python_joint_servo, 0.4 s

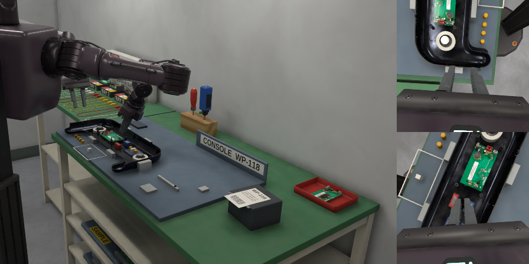R joints 59 75 -71 120 -66 5 49, 397 -214 90, 5 42 -91, 99 -13 -1, 6. L joints 106 22 -119 83 -59 35 29, 509 53 131, -20 -28 -94, -81 59 0, 30. Torso joints 773. Base. Camera -1024 -943 664, 90 26 -34, 29 -95 4
right.servo_j([1.037, 1.308, -1.233, 2.090, -1.147, 0.080, 0.859])
right.gripper.move(0.006)
left.servo_j([1.847, 0.379, -2.079, 1.447, -1.022, 0.614, 0.507])
left.gripper.move(0.030)
torso.move(0.773)
base.move(0.000, 0.000, 0.000)

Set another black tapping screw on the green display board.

right.servo_j([1.139, 0.948, -1.286, 1.890, -1.178, -0.079, 1.117])
right.gripper.move(0.000)
left.servo_j([1.849, 0.380, -2.077, 1.451, -1.024, 0.613, 0.509])
torso.move(0.772)
